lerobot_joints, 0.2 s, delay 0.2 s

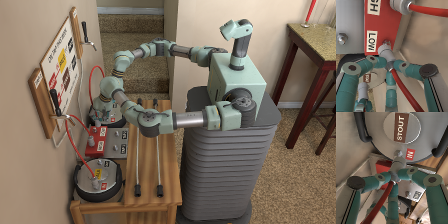R joints 81 42 -80 91 -124 82 51, 619 -194 135, 33 27 -91, -87 47 -17, 14, tips 0 -11 145, 18 9 145, -10 8 146. L joints 82 4 -76 65 -144 93 71, 666 -51 145, 37 -18 -91, 74 65 17, 13, tips 0 12 145, 17 -9 145, -11 -8 146. Torso joints 349. Base. Camera 440 1029 1045, -9 -77 -63, -100 8 4
{"right_j1.pos": 81.4, "right_j2.pos": 42.3, "right_j3.pos": -79.9, "right_j4.pos": 91.0, "right_j5.pos": -124.1, "right_j6.pos": 82.5, "right_j7.pos": 50.9, "right_grip.pos": 10, "right_thumb_x.pos": 0.0, "right_thumb_y.pos": -11.1, "right_thumb_z.pos": 145.4, "right_index_x.pos": 18.0, "right_index_y.pos": 9.0, "right_index_z.pos": 145.4, "right_middle_x.pos": -10.3, "right_middle_y.pos": 8.4, "right_middle_z.pos": 145.7, "left_j1.pos": 82.0, "left_j2.pos": 4.2, "left_j3.pos": -76.1, "left_j4.pos": 64.9, "left_j5.pos": -143.9, "left_j6.pos": 92.6, "left_j7.pos": 71.0, "left_grip.pos": 9, "left_thumb_x.pos": 0.0, "left_thumb_y.pos": 11.7, "left_thumb_z.pos": 145.2, "left_index_x.pos": 17.2, "left_index_y.pos": -8.6, "left_index_z.pos": 145.4, "left_middle_x.pos": -10.6, "left_middle_y.pos": -7.6, "left_middle_z.pos": 145.5, "t1.pos": 349.4, "forward.pos": 0.0, "left.pos": 0.0, "turn_left.pos": 0.0}

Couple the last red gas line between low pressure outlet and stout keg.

{"right_j1.pos": 81.1, "right_j2.pos": 37.8, "right_j3.pos": -80.1, "right_j4.pos": 85.1, "right_j5.pos": -124.4, "right_j6.pos": 81.4, "right_j7.pos": 49.9, "right_grip.pos": 0, "right_thumb_x.pos": 0.0, "right_thumb_y.pos": 3.0, "right_thumb_z.pos": 137.4, "right_index_x.pos": -2.0, "right_index_y.pos": -1.1, "right_index_z.pos": 134.4, "right_middle_x.pos": 7.8, "right_middle_y.pos": -4.6, "right_middle_z.pos": 132.7, "left_j1.pos": 82.3, "left_j2.pos": -2.2, "left_j3.pos": -75.3, "left_j4.pos": 51.4, "left_j5.pos": -142.5, "left_j6.pos": 88.1, "left_j7.pos": 65.9, "left_grip.pos": 0, "left_thumb_x.pos": 0.0, "left_thumb_y.pos": -8.9, "left_thumb_z.pos": 132.5, "left_index_x.pos": -9.8, "left_index_y.pos": 5.3, "left_index_z.pos": 127.4, "left_middle_x.pos": 14.3, "left_middle_y.pos": 8.5, "left_middle_z.pos": 125.6, "t1.pos": 349.4, "forward.pos": -0.1, "left.pos": 0.0, "turn_left.pos": 0.0}
